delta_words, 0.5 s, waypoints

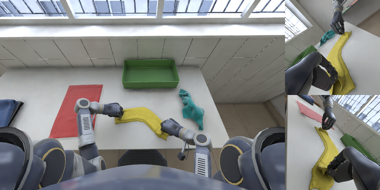R 127 663 166, -22 96 19, -72 -29 63, 0, tips 15 38 124, 21 49 125, 5 48 126, -13 47 122, -28 49 110. L -145 662 251, 28 96 5, -95 29 -14, 0, tips 16 -37 121, 21 -44 123, 7 -46 125, -13 -47 121, -27 -49 110. Base. Head 0 58. Camera 1485, 0 85 53, 100 0 0

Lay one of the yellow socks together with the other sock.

R down 15 near 3 tipright 1 open 1t503531485i497481491m500490494r500500500 L down 15 near 4 tipleft 1t503479491i498514492m497508496r500500500l500500500 B500500500
